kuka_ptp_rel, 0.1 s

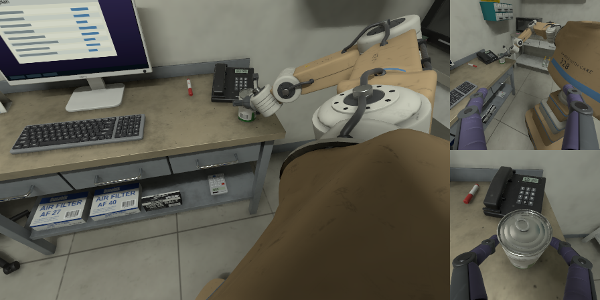R joints 66 95 -98 109 -16 -53 -141, 362 -683 837, 52 -63 -58, -77 -64 1, 84, tips 0 -51 146, 0 50 147. L joints 111 35 -85 74 -62 70 145, 393 95 1158, -35 -85 -40, -93 36 7, 126, tips 0 75 146, 0 -74 147. Torso joints 434. Camera 70 -68 1302, 37 -57 -74, -84 -55 0

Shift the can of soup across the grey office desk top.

R: PTP_REL {A1 0.25, A2 0.82, A3 0.41, A4 1.57, A5 -1.11, A6 -0.69, A7 0.56}
R: GRIP(126.1)
R: SET_thumb({thumb_x 0.0, thumb_y -7.0, thumb_z 0.1})
R: SET_index({index_x 0.0, index_y 7.2, index_z 0.1})
